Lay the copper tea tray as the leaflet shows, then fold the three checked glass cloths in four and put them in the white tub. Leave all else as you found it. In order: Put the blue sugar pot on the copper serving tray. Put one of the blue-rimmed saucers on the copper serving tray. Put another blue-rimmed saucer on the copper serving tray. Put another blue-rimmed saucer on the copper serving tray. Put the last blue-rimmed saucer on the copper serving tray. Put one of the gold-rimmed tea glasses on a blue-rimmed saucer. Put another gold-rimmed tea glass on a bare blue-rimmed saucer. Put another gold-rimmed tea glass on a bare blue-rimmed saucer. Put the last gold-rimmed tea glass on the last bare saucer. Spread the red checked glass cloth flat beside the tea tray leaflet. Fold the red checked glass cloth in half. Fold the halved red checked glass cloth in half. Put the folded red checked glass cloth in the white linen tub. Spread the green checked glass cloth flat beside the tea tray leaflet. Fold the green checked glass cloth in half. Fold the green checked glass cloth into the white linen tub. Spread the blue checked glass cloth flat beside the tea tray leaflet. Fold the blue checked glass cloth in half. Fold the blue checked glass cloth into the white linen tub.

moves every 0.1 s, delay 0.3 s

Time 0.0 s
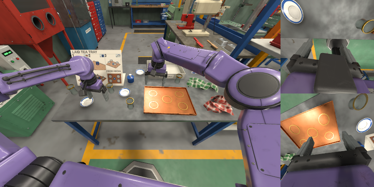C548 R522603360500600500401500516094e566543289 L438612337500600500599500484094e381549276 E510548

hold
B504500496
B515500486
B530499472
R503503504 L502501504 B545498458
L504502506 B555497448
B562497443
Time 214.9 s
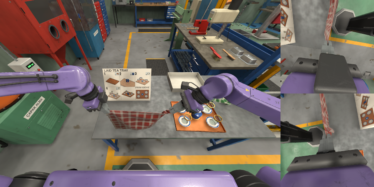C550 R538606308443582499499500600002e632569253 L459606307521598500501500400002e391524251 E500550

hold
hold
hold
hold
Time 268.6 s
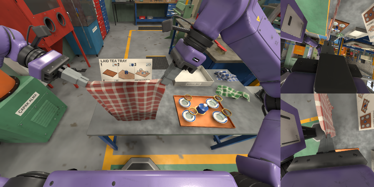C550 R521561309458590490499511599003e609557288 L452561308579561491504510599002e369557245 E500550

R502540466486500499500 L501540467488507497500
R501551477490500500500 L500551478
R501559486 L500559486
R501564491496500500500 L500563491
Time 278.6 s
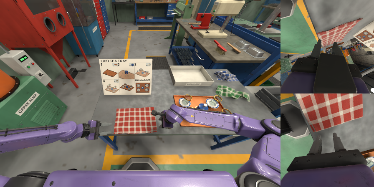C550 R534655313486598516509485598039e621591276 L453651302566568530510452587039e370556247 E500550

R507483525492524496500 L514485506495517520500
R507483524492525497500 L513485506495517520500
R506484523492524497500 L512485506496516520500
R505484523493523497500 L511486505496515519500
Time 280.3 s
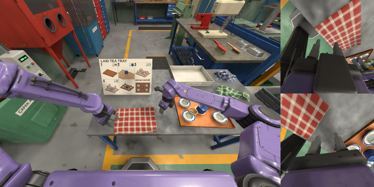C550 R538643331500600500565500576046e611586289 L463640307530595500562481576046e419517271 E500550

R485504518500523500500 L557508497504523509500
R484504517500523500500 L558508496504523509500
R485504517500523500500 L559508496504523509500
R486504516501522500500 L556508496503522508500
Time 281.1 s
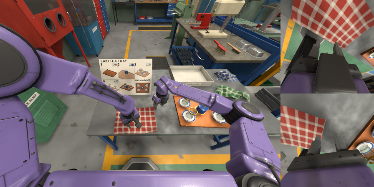C550 R531645340500600499589500545046e601590295 L491644306513599497589490545046e451519277 E500550

Le463516526
Le460520527
Le458525527
Le456530528
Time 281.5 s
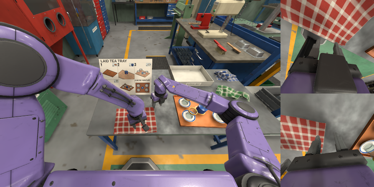C550 R529646341500600500593500537046e599590296 L498645305509599497593492537046e451522282 E500550

Le455536527
R498500502500502500500 L505501501501502501500e467538526
R494501506500508500500 L521503501502508504500e497533522
R490503511500515500500 L537506501503514506500e528526518
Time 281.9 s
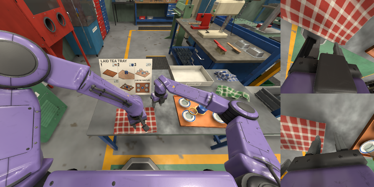C550 R529646342500600500593500537046e599591296 L498645305510599497593492537046e439529290 E500550

R489506513500519500500 L548509500503518507500e548521513
R489509511500519500500 L550512499503519507500e553521510
R491513507500517500500 L546515499502517505500
R491517502500514500500 L539518500502515503500
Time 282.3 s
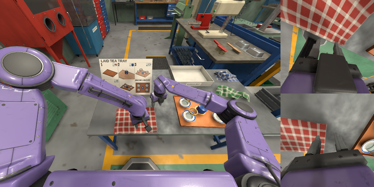C550 R528646343500600500595500531046e599591297 L502646305507600498595494531046e434539297 E500550

R493520499500512500500 L533520501501512501500e530529508
R495520497500509500500 L528520502501510500500
R497517497500507500500 L522517502500507500500
R498512498500505500500 L515512502500505499500
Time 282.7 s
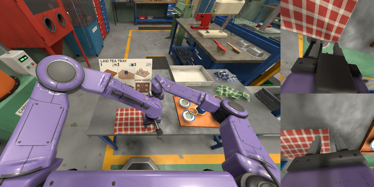C550 R525649346500600499599500513046e594594299 L516650305500600499599500513046e449545300 E500550

hold
hold
L501501500
hold
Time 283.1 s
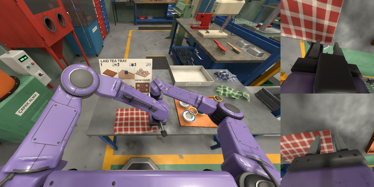C550 R523655345500600499600500504046e593597298 L523655306499600499600501504046e455552301 E500550

hold
R500503499 L500503500
R500506499 L499506500
R499511498 L499511499
R499515497 L499515499
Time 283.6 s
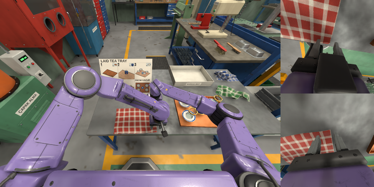C550 R523656345500600499600500503046e593597298 L524656306500600499600500503046e456553302 E500550

R498517497 L499516499
R499517497 L499516500
R499515498 L499514500e503510502
R499513499 L500512500e502509502
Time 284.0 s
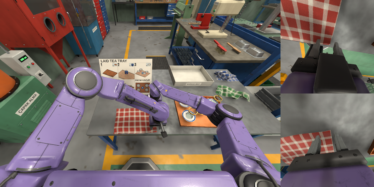C550 R523658344500600499600500503046e592599298 L524659306500600499600500503046e456555302 E500550

R499510500 L500510499e502508502
R500507500 L500508500e502505501
Le502505501
hold
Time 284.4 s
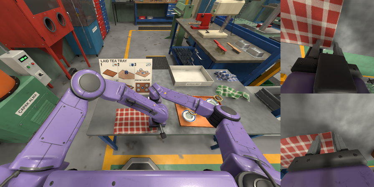C550 R523663344500600499600500503046e592601297 L524663306500600499600500503046e457557302 E500550

R500501500
hold
L499502500500500500500
hold
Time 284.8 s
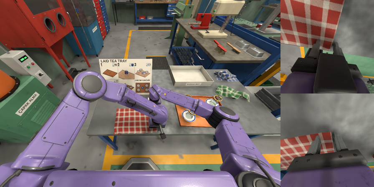C550 R523665344500600499600500503046e592602297 L524665306500600499600500503046e458559303 E500550

R500501500500500500493 L499502500500500500493
hold
hold
L500502500
hold
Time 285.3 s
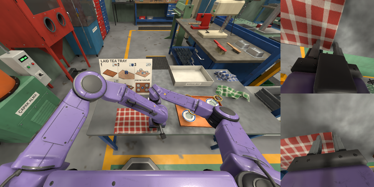C550 R523665344500600499600500503039e592602297 L524665306499600499600501503046e458559303 E500550

hold
hold
hold
hold
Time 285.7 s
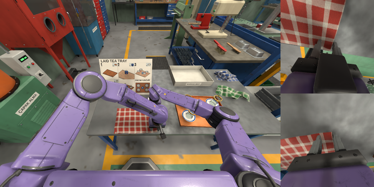C550 R523665344500600500600500503039e592602297 L524665306499600499600501503039e458559303 E500550

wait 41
R500500500500500500494 L500502500500500499494
hold
hold
hold
R500501501500500500495 L500502500500500500494
hold
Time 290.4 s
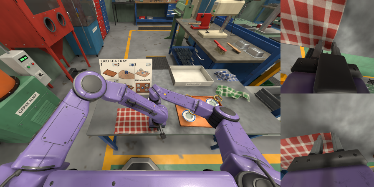C550 R523665344500600500600500503033e592602297 L524665306500600499600500503033e458559303 E500550

hold
hold
R500500500500500500494 L500502500500500500494
hold
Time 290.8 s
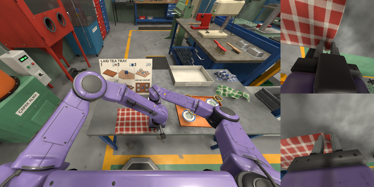C550 R523665344500600500600500503028e592602297 L524665306499600499600501503027e458559303 E500550

R500500500500500500495 L500502500500500500495
hold
R500501500500500500494 L500502500500500499494
hold
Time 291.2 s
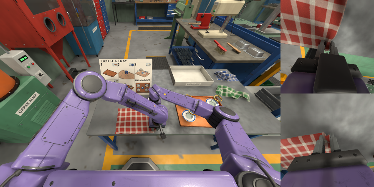C550 R523665344500600500600500503017e592602297 L524665306499600499600501503017e458559303 E500550

R500501500500500500495 L500502500500500499495
hold
hold
R501500501500500500495 L500502500500500500495
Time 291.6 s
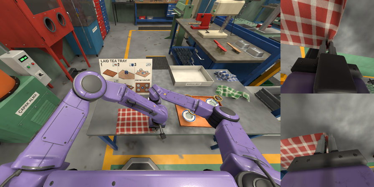C550 R523665344500600500600500503011e592602297 L524665306500600499600500503011e458559303 E500550

R501500501500500500495 L500502500500500500495
L500502500500500500495
R500501500 L500502500500500500495
hold
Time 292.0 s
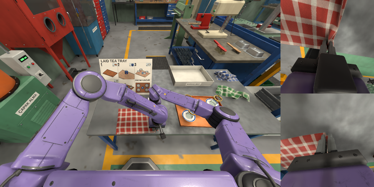C550 R523665344500600500600500503010e592602297 L524665306500600499600500503009e458559303 E500550

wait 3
R499497500 L499499500
R497492500 L498494500
R494485500e497497503 L494487500
R490478500 L490479500
R484471500 L485472499500500499500
R479467500 L480467499e472476498
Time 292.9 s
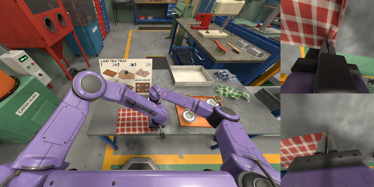C550 R523664344500600500600500503010e592601297 L524665306500600499600500503008e457558303 E500550

R474467499 L475467499500500497500
R470469499 L470468499500500496500
R466472498 L467472499500500495500
R464474498 L466474498500500494500e450481493
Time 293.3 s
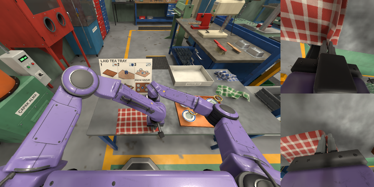C550 R519657344500600500600500503010e590599299 L520657306501600500600499503008e452552302 E500550

R465478498 L467478498500500493500e449486492
R468481498 L469482498500500493500e451491492
R475486499 L475487498500500494500
R482490499 L482491499500500496500
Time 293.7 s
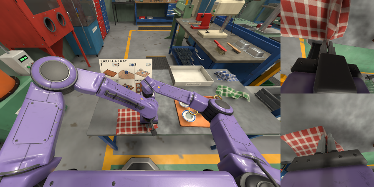C550 R511649343500600500600500503010e583595303 L512649306505600500600495503008e440545301 E500550

R490495500 L489495499
R495497500
hold
hold
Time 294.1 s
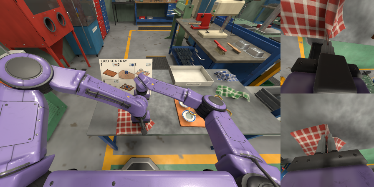C550 R502643343500600500600500503010e576592305 L504644305512599500599488503003e427543298 E500550

hold
hold
hold
R496500500 L497499500500500499500
R491500500500500499500 L492499499500500497500
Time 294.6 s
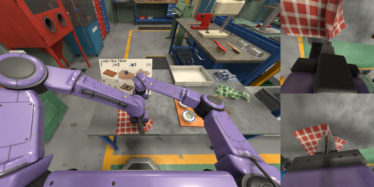C550 R500642343500600500600500503010e575592306 L501643305513599500599487503003e424542298 E500550

R483500500500500497500 L483499500500500495500
R475499499500500496500 L475500499500500493500
R467501499500500495500 L467501499499500491500e449511486
R461503498500500494500 L462504499500500490500e441517482
R458508498501500494500 L460508498500500489500
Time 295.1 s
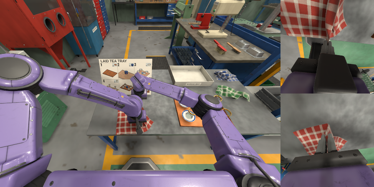C550 R497643343501600499600499503010e572592306 L499643305516599500599484503003e421543297 E500550

R457512498501500495500 L459513498500500489500
R458517498501500496500 L460517498500500489500
R460521498501500496500 L461521498500500489500
R462524499 L463525498500500490500
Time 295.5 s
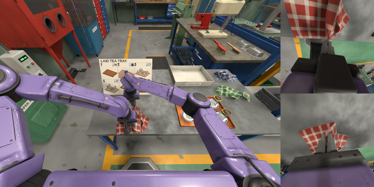C550 R486643342508600499600492503010e560589307 L488644305526597500596474503003e406546292 E500550

R464526499500500497500 L465527497500500490500e455537467
R468527499 L469527498500500491500
R473525499500500498500 L473526498500500491500
R480521499 L480521499500500493500
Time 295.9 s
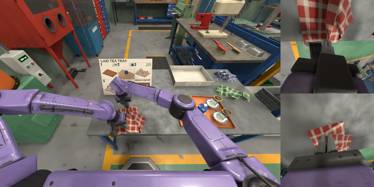C550 R474650342512599500599488503010e544590305 L476650304537593500593463503003e389554283 E500550

R486515499 L485516499500500495500
R492510499 L492510499
hold
hold
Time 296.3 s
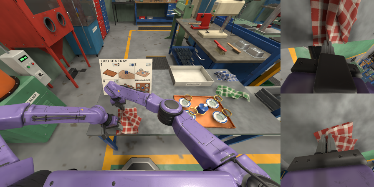C550 R466657341514599499599486503010e531593300 L469658304545589500589455503003e379564275 E500550

hold
hold
R499500500500500500510 L500500500500500500511
R499500500500500500517 L500500500500500500521
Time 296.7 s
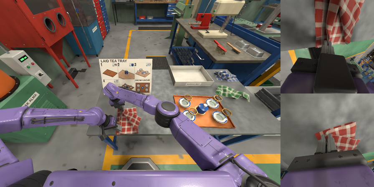C550 R464659341514599500599486503010e528593298 L467660303547588500588453503003e377567272 E500550

R498500500500500501500 L499499500
R497500500500500502500 L497499500
R495500500500500504500 L494499500500500501500
R492499500500500506500 L490499500500500502500
R487498500500500510500 L484498500500500503500
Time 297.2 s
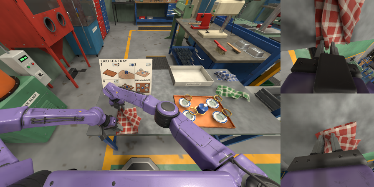C550 R464659341514599500599486503027e527593297 L467660303547588500588453503024e377567272 E500550

R484496500500501512500 L480495500500500505504
R484490500500500514500 L478489501500500508500
R487481499500500513500 L478483501500500511500
R493473499500500511500 L482476501500500513500e498487491
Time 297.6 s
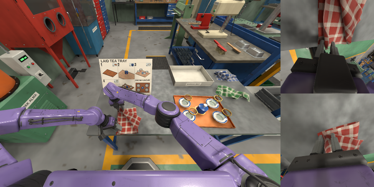C550 R462659341509600500600491503027e528594298 L464659303545589500589455503024e376567270 E500550

R499468499500500509500 L486473501500500513500
R503469499 L491474501500500512500
R504474498500500504500 L494478501500500510500
R503483499
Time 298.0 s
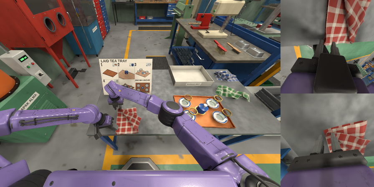C550 R458655341496600499600505503027e533595300 L458655304537593500593463503028e374565266 E500550

L498492501
hold
hold
hold
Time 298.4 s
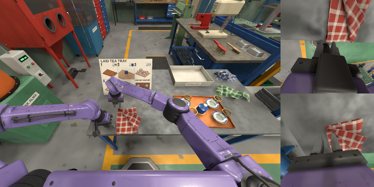C550 R458647341490599500599510503027e539593303 L455648304527596501596473503028e375560265 E500550

hold
R506498499e506504501 L502500500500500501500
R513495498500500499500 L504499501500499502503
R525491495 L506498503499499504500
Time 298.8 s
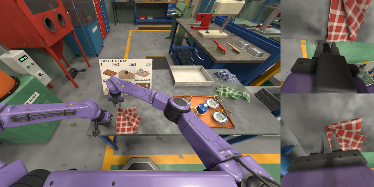C550 R459646341490599499599510503027e539593303 L455647304526597500597474503028e375559266 E500550

R537486493500500498500 L510496504499498506503
R550480491500500497500 L513494505499498508500
R560476489500500496500 L515493506500497509500
R566474488500500495500 L516493507500496510500
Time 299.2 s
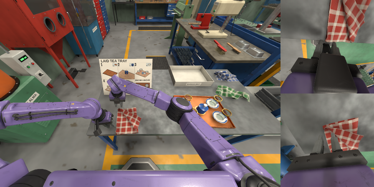C550 R463644340490600500599510503027e542594304 L456647305524597500597476504032e377558267 E500550

R569473487499500495500 L517493507500496511500
R570473486499500495500 L518493507499496511500
R570474486499500495500 L519493508500496510500e538480526
R570476483 L521495509500496509500e538485524
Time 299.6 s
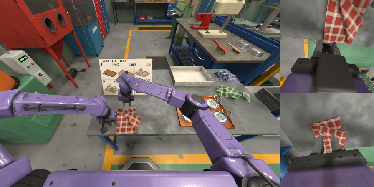C550 R479637337494600501600506503027e558592307 L460645306514599500599486507032e384551275 E500550

R569478480499500496500 L524497511500496507500
R568481476 L528500513500495505500
R567484472e562494474 L533503515500495503503
R567487468 L537505517500494502500
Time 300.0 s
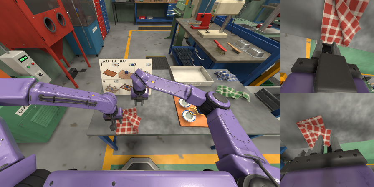C550 R500630333498600500600502503027e577587306 L466644309504600500599496511032e395544284 E500550

R567489467 L539506518500494501500e540504523
R567490466 L540507518500494500500e539508521
R566491465 L540507518500494500500e537509519
R566491465 L540507519500494499500
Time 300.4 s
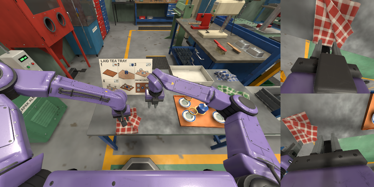C550 R517625327499600500600501503027e596585299 L474644313500600500599500516035e408542291 E500550

R565491465 L540507519500494499500
R561491467 L538507518500494499500
R554493470 L534506515500495500500
R542494477 L527505512e524510508
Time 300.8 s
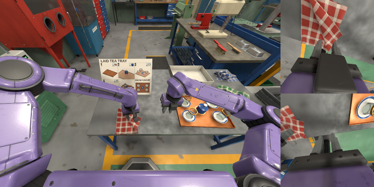C550 R540622316499600500600501503027e614583286 L487646319499600499597501523035e420544297 E500550

R530496483 L519503509501497500500
R518497490
L505501503
hold
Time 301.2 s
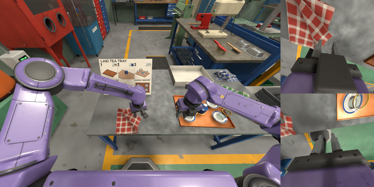C550 R555620308500600500600500503027e626580268 L497648324499600499596501527035e430547301 E500550

hold
hold
hold
L500503500
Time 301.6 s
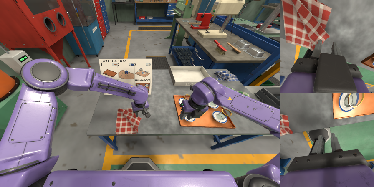C550 R559619306500600500600500503027e629579263 L499649325499600500596501529035e432548302 E500550

L500507500
L500515500
L500521500
L500527500
L500530500e506519507
L501530500
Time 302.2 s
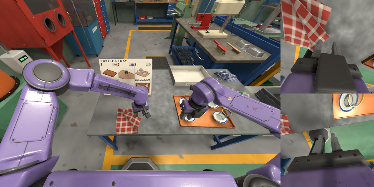C550 R559619306500600500600500503027e629579263 L499650325499600500596501529035e433549302 E500550

L501529500
L501524500
L500518500
L500511500
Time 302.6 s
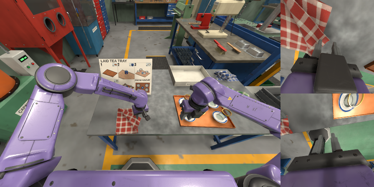C550 R559619306500600500600500503027e629579263 L499658325499600500596501529035e435554304 E500550

hold
hold
hold
hold
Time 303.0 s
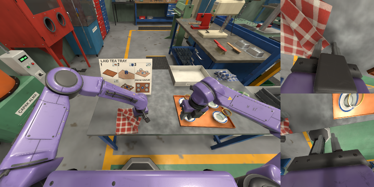C550 R559619306500600500600500503027e629579263 L499664325499600500596501529035e437557305 E500550

hold
L500504500499500499494
hold
hold
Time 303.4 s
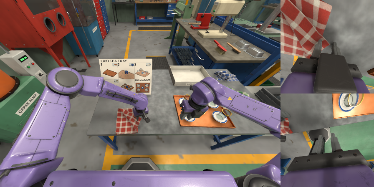C550 R559619306500600500600500503027e629579263 L499664326499600500596501529035e437557305 E500550

hold
L500504500500500499494
hold
hold
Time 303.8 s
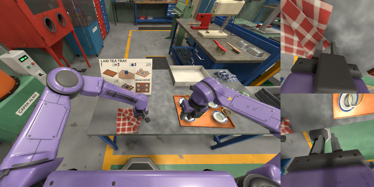C550 R559619306500600500600500503027e629579263 L499664326499600500596501529029e438557305 E500550

hold
L500504500499500499494
hold
hold
